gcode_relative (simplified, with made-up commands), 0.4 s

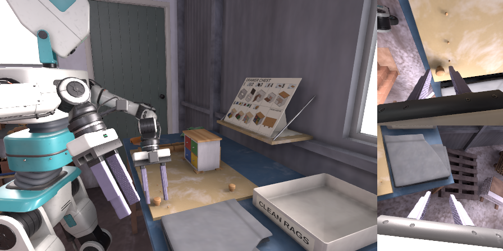R 451 -363 183, 45 -14 -88, 0 -99 15, 55. L 456 -99 35, 17 -38 -91, 92 40 1, 52. Base. Camera 601 -770 448, -5 97 -22, 100 5 0

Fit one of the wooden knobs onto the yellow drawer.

T2 G91 G1 X0.0 Y0.4 Z-0.8 A-0.1 B0.2 C0.0 S19.6
